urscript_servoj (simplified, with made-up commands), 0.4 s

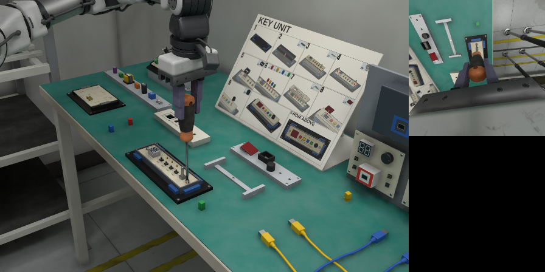R joints -21 98 79 118 77 98 -15, 565 -259 199, 0 2 -100, -99 -10 0, 31. Torso joints 640. Base. Camera 101 -936 602, 52 70 -49, 81 -59 2
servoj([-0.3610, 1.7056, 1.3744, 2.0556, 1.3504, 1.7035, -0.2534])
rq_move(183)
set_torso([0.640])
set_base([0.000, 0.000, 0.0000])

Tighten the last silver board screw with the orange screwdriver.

servoj([-0.3647, 1.6987, 1.3766, 2.0706, 1.3736, 1.6979, 0.6756])
rq_move(205)
set_base([0.000, 0.000, -0.0001])
